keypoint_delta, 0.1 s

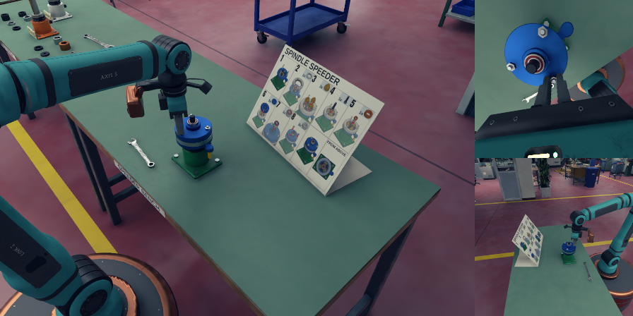R -168 633 845, 0 100 0, 23 0 -97, 12. Camera 789, 0 66 75, 100 1 0

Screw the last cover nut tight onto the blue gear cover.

R500500500514500495485500504
